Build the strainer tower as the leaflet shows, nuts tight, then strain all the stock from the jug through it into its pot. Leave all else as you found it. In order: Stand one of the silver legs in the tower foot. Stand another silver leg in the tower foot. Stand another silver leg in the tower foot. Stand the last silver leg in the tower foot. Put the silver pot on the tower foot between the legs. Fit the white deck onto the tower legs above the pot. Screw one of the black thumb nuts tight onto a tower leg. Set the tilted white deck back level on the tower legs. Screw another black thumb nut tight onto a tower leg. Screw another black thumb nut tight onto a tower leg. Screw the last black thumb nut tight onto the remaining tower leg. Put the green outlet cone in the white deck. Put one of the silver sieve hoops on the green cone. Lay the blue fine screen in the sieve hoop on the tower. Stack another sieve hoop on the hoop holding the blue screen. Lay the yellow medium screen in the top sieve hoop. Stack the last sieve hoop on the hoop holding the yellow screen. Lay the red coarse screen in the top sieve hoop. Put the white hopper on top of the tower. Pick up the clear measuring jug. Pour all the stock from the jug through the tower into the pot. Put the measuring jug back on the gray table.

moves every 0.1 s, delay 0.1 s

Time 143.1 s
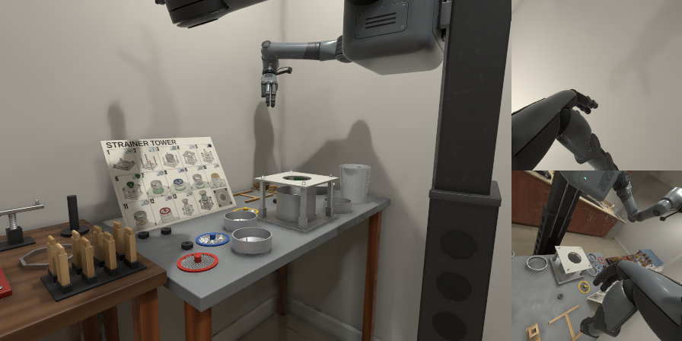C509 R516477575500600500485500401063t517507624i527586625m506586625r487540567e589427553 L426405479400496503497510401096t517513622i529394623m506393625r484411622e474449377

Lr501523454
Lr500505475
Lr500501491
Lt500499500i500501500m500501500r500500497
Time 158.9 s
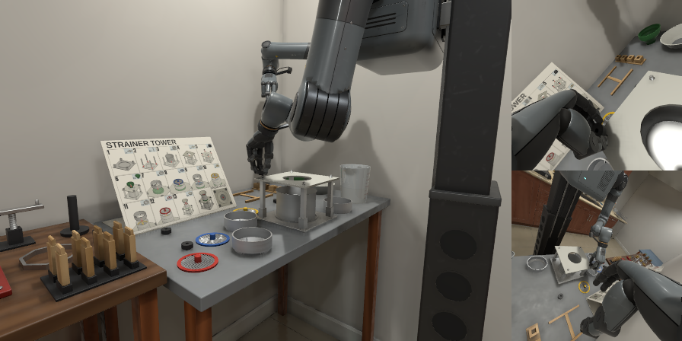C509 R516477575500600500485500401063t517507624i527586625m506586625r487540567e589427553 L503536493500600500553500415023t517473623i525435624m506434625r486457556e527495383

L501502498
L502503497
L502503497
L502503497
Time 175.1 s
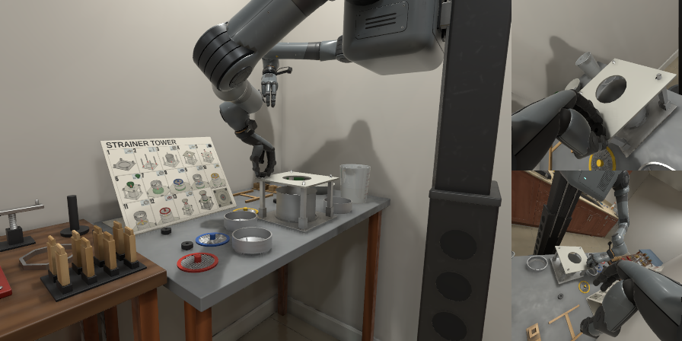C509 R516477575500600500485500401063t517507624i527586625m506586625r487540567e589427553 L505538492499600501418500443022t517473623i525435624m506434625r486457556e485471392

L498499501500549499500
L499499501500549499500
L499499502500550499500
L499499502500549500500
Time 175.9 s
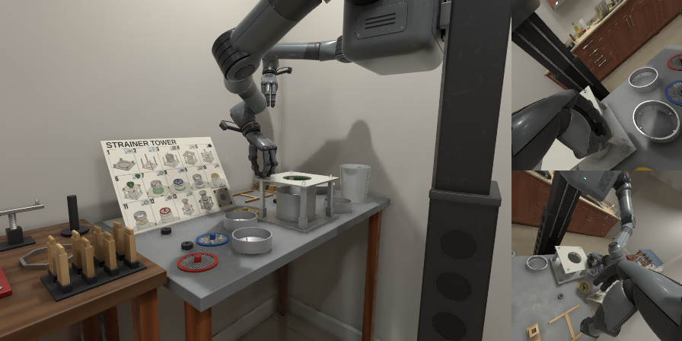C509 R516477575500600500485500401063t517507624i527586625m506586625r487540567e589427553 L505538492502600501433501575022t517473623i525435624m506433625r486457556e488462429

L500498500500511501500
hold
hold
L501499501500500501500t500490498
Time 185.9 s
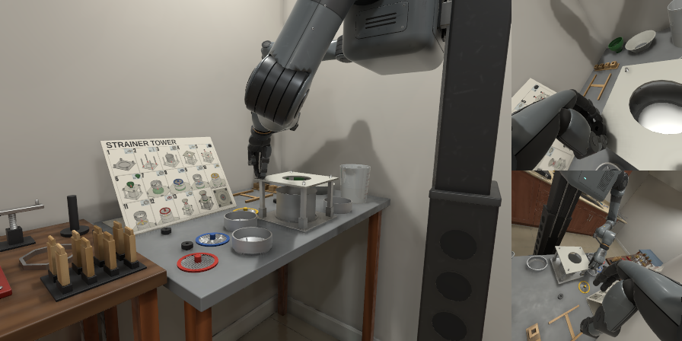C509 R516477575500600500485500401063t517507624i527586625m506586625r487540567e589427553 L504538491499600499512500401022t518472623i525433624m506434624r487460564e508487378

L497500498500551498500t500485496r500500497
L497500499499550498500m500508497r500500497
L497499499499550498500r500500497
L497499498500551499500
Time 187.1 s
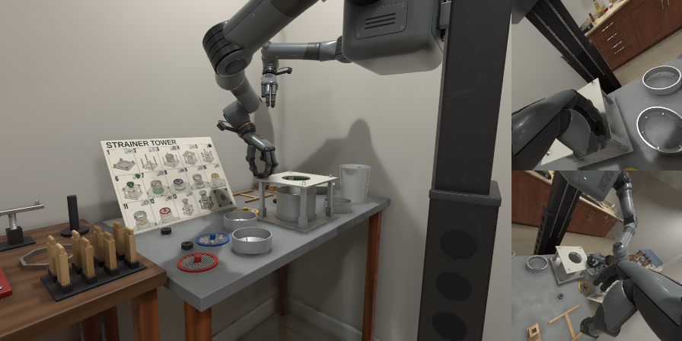C509 R516477576500600500485500401063t517507624i527586625m506586625r487540567e589427553 L504539492501600502418500557022t516471623i525433624m506434624r487458556e484460423

L499498500499550500500
L499498500500549500500
L499498499500544500500
L499499499499537500500
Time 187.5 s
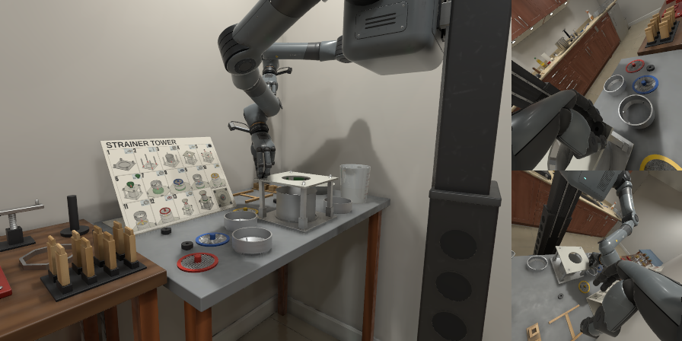C509 R516477576500600500485500401063t517507624i527586625m506586625r487540567e589427553 L505539492502600501479499598022t516472623i525434624m506434624r487458556e490457436

L499499499499522500500
hold
Li499507498r500499500
hold
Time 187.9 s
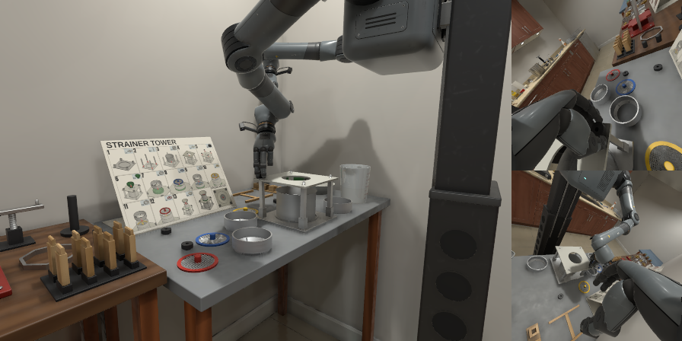C509 R516477575500600500485500401063t517507624i527586625m506586625r487540567e589427553 L505539492502600500506500600022t516472623i525434624m506434624r487458556e491456438

L498498499t502488497i500506499m500507498
L499497499500500500500t501496499i500502499m500502499e497493501
L499495498500500501500t500501500i500499500m500499500r500501500e495489502
L499494498500500502500t500501500e496490502
L500495499500498501500t500501500i500497500m500498500e497492502
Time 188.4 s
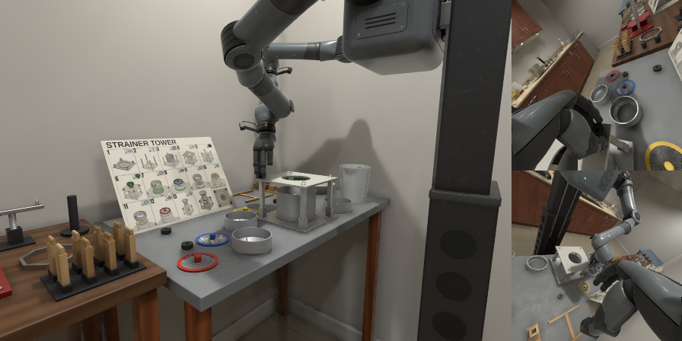C509 R516477575500600500485500401063t517507624i527586625m506586625r487540567e589427553 L504538492501600500507500600025t515475623i525434624m506433625r486458556e490452439

L501498499500484501500t500501500i500497500m500498500e498499498
L501499499501467501500t500504500i500495500m500495500r500500502
L500500499501456500500t501504500r500501505
L499501499500450500500r500501505
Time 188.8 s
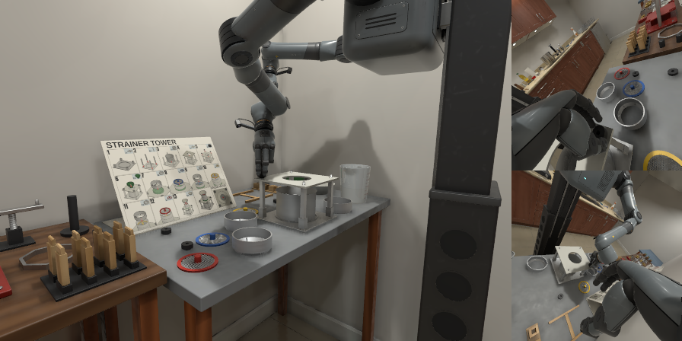C509 R516477575500600500485500401063t517507624i527586625m506586625r487540567e589427553 L505537492499600501483499599029t515476623i526430624m506431625r487458557e489453438

L500501499500448500500r500501506e487506476
L501501499501448501500r500501505
L501500499501448501500r500501504e485513459
L501501498501448500500r500500503
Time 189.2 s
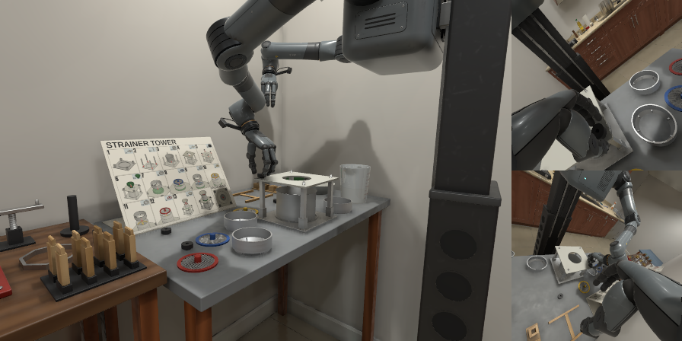C509 R515477575500600500485500401063t517507624i527586625m506586625r487540567e589427553 L504537492499600500419499559035t516479623i526428624m506428625r487460564e483456428

L500501498501448500500
L500501499500448501500i500499501
L501501499500447501500
L501501499501448501500
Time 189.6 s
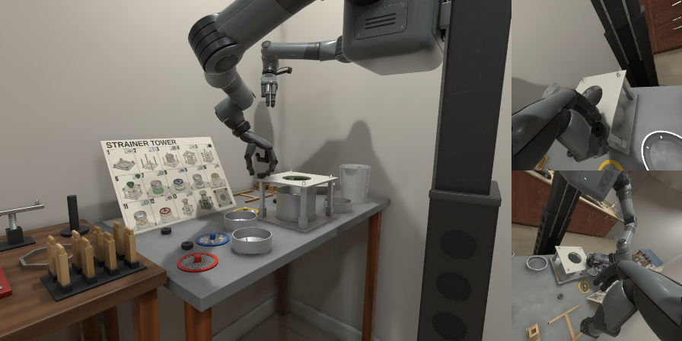C509 R516477575500600500485500401063t517507624i527586625m506586625r487540567e589427553 L503537491499600499402499483036t516479623i526428624m506427625r487460567e479461407

L500502499501449502500
L501502499501450502500
L502501500501449502500i500501499
L502500501501450502500e537537468
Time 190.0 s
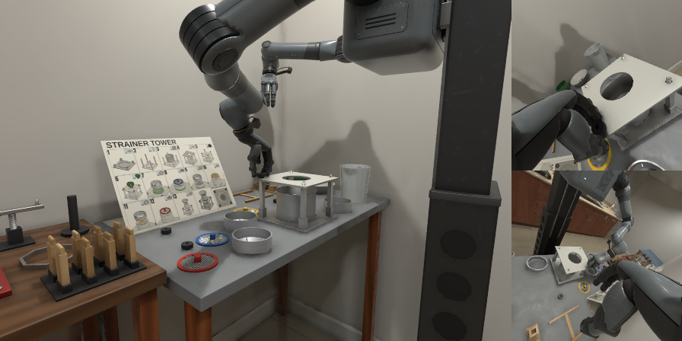C509 R516477575500600500485500401063t517507624i527586625m506586625r487540567e589427553 L503537491500600498442498418036t516479623i526426625m506427625r487460567e480465387

L502499502502450502500i500502499
L502499502501449502500
L502499502501448503500i500501500
L502499502501448503500
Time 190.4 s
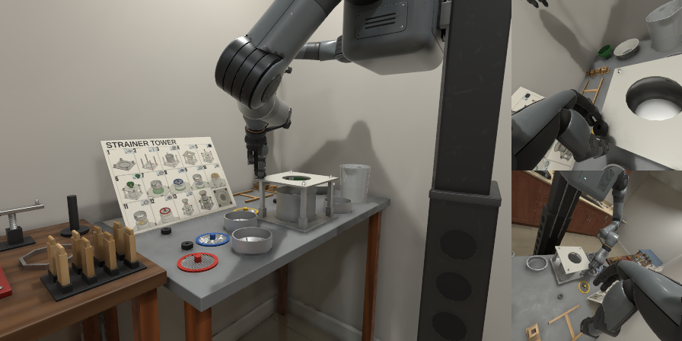C509 R516477575500600500485500401063t517507624i527586625m506586625r487540567e589427553 L503537491502600499515499401036t516479623i526428624m506427625r487460567e500482378

L501499501500452503500i500500501
L500498501500458502500
L500498501500473502500
L501499500500490502500
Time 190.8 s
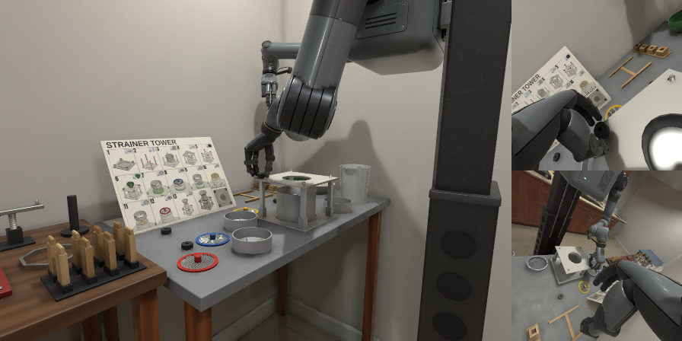C509 R516477575500600500485500401063t517507624i527586625m506586625r487540567e589427553 L503537491501600500577499436036t516479623i526428625m506427625r487460567e523495384

hold
hold
Lt501499500i500504500m500502500
L501501502t501495500i499507500m500505500
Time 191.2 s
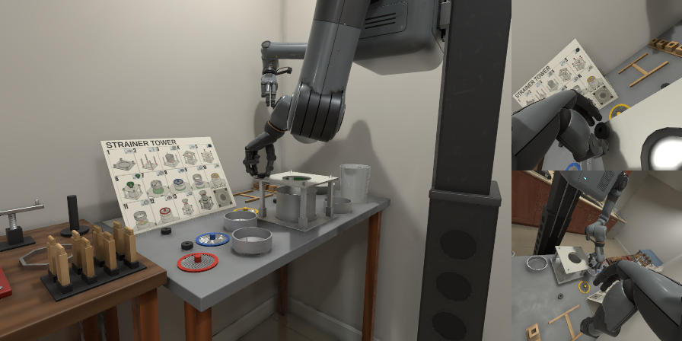C509 R516477575500600500485500401063t517507624i527586625m506586625r487540567e589427553 L503537491500600500582500443036t516479623i526428625m506427625r487460567e525495386

L502503503499501500500m500505500
L502502502499502500500i500505499m500505500
L501500500500503500500t500499500m500501500
L500500499500515500500t500494499i500505499m500503499r500500498
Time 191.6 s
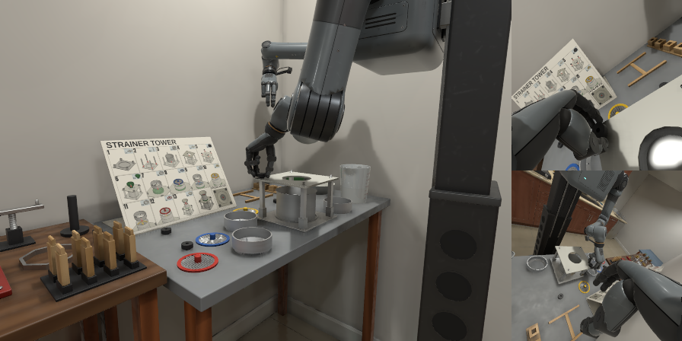C509 R516477575500600500485500401063t517507624i527586625m506586625r487540567e589427553 L503538491500600499582500442027t517476624i525434625m506433625r487460567e525495387

L499501499500529499500t501488497i499507498m500504498r500500497
L499501499500540499500t501486496i499508498m500505497
L498501498500547499500t501485496i499509498m500505498r500500497
L498501498500550499500t501484496i499510497m500505498r500500497
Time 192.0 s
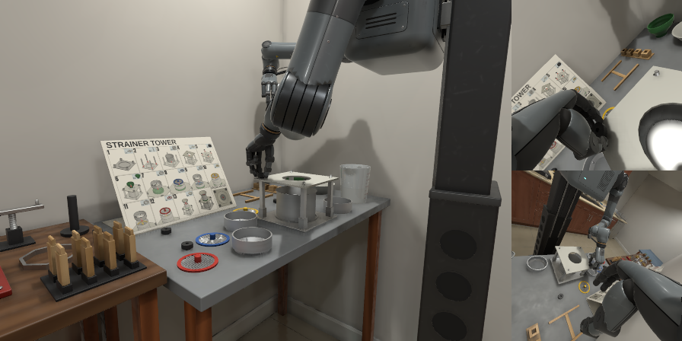C509 R516477575500600500485500401063t517507624i527586625m506586625r487540567e589427553 L504538492499600499554500416023t517474623i525435625m506435624r487460564e516492381

L497501498500550498500t501485496
L497501498499551498500r500500497
L497501498499551498500
L496500498500550498500
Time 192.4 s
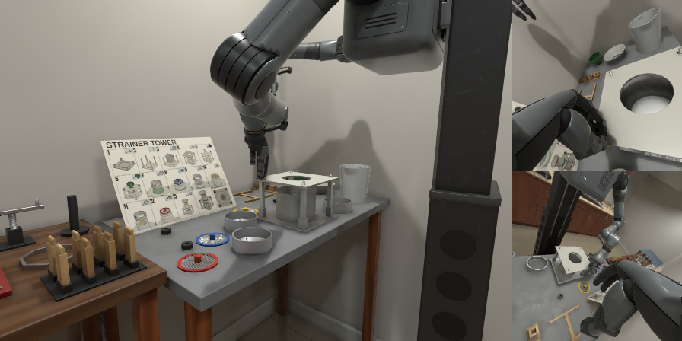C509 R516477575500600500485500401063t517507624i527586625m506586625r487540567e589427553 L504538492499600500480500402022t517473623i525435625m506435623r487460561e491476380

L496499498500550499500r500499497
L497498499500551499500
L498498500500551499500
L498497500500551499500
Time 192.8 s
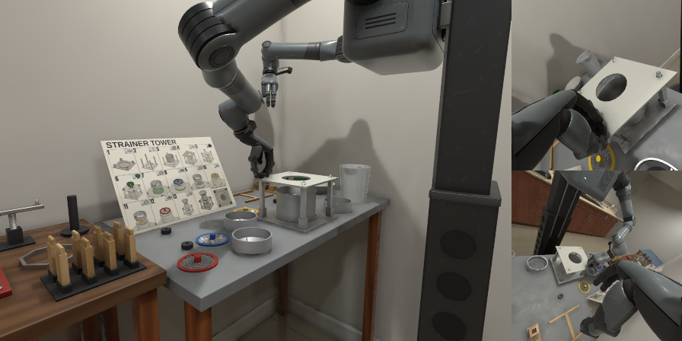C509 R516477575500600500485500401063t517507624i527586625m506586625r487540567e590427553 L504538492499600502413500450022t517473623i525434625m506435623r487459557e477460400

L498497500500551499500r500498499
L498497500500551499500
L498497501500551499500
L499497501499551500500
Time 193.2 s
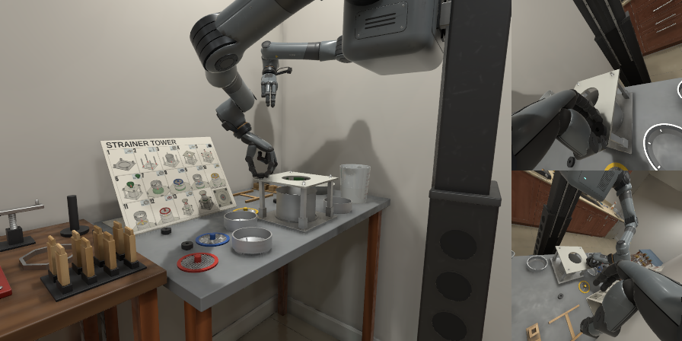C509 R516477575500600500485500401063t517507624i527586625m506586625r487540567e589427553 L504539492501600503403500524022t517472623i525434625m506434624r486457556e481459420

L499497501500551500500
L499498500500551499500
L499498500499549500500
L499498500499546500500
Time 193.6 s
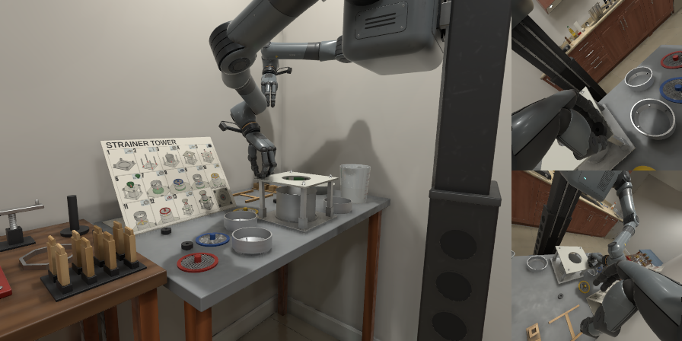C509 R516477575500600500485500401063t517507624i527586625m506586625r487540567e589427553 L505539492503600503439500579022t517473623i525434625m506434624r486457556e487457431

L499498500500540500500
L499498500500525500500
L499498499500510500500
hold
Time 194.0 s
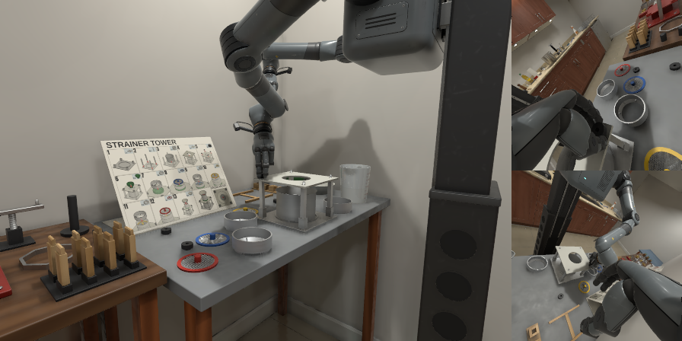C509 R516477575500600500485500401063t517507624i527586625m506586625r487540567e589427553 L505539492503600501493500600022t516473623i525435625m506434624r486457556e490455438

hold
L499496500500499501500t502488497i499509498e498493503
L500495500499500502500t501495499i500504499m500502499e498490505
L500494500499501503500t500501500i500499500m500499500e498489504
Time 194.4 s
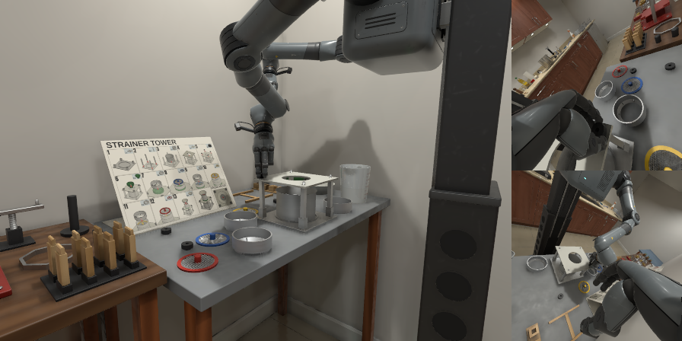C509 R516477575500600500485500401063t517507624i527586625m506586625r487540567e589427553 L505539492503600501494500600022t516473623i525435625m506434624r486457556e490454438

L500493500500498503500t500501500e497491502
L500496499500484502500t500501500i500498500m500499500e497497498
L500500499500469500500t500503500i500497500m500498500e496504493
L500501500500458500500t500505500i501494500m500496500r500501503
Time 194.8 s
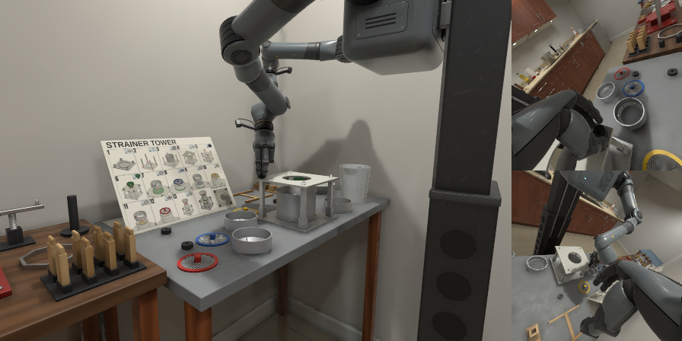C509 R516477575500600500485500401063t517507624i527586625m506586625r487540567e589427553 L505537492499600500485500599025t516474623i525434625m506433624r486457556e489451439

L500501500501452500500m500496500r500501505
L500501499501450501500r500501505
L500500498500450501500m500498501r500501505
L501500498500450500500r500501505
